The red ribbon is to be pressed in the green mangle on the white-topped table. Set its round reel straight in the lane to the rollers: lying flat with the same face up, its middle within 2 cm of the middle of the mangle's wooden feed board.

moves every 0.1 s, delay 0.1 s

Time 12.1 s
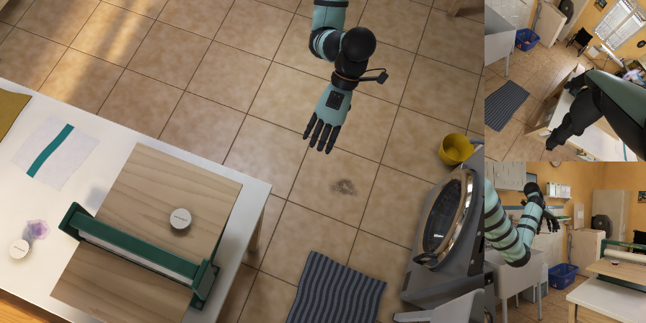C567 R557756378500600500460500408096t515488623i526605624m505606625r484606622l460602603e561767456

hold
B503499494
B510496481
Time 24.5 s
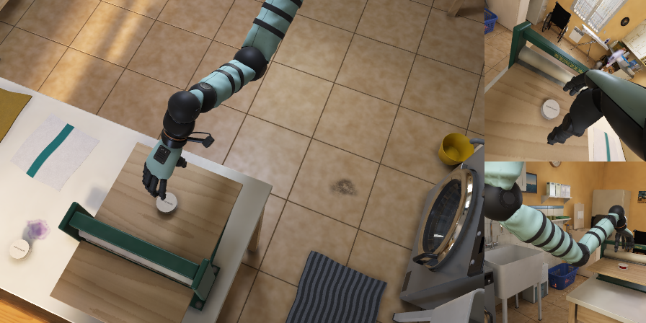C567 R452778353500600500443499418089t515495625i525599626m505599626r485598622l462593608e505767437

hold
hold
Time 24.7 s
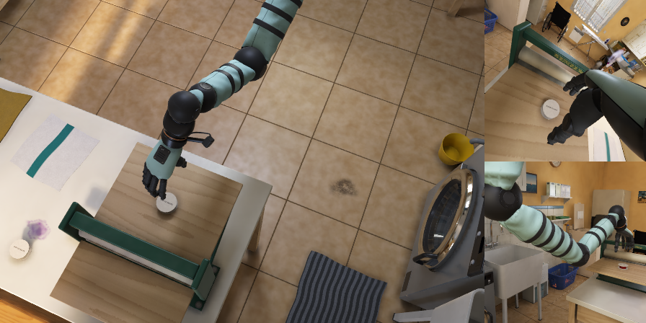C567 R452778353500600500443499418089t515495625i525599626m505599626r485598622l462593608e505767437

hold
hold
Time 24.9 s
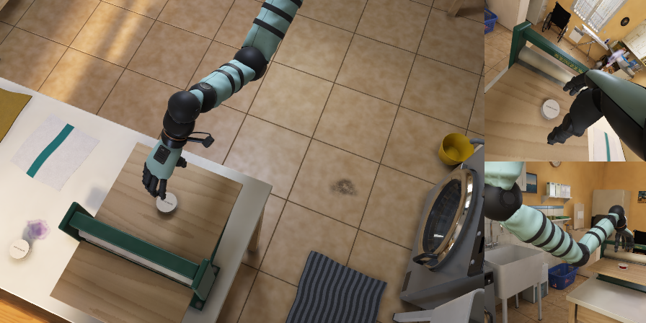C567 R452778353500600500443499418089t515495625i525599626m505599626r485598622l462593607e505767437

hold
hold
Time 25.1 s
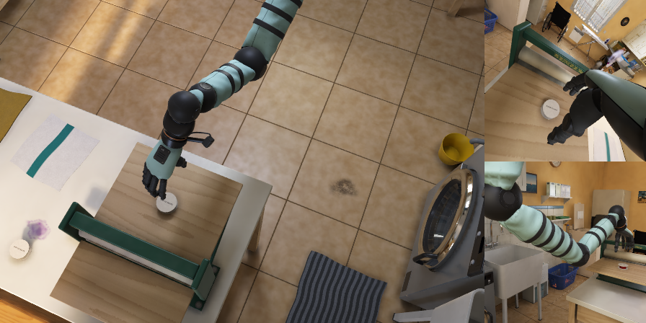C567 R452778353500600500443499418089t515495625i525599626m505599626r485598622l462593607e505767437

done
